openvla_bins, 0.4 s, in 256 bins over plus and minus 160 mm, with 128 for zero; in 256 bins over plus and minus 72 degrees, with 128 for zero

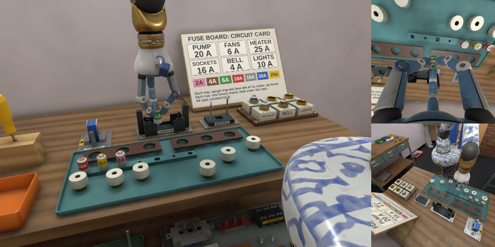R -71 -37 615, 3 91 42, -99 -4 15, 17, tips 0 -16 146, 15 9 146, -13 8 146. Base. Camera 371, -4 -90 -43

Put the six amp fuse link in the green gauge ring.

185 99 164 128 128 128 3 128 128 128 128 128 128 128 129 129 128 128 128
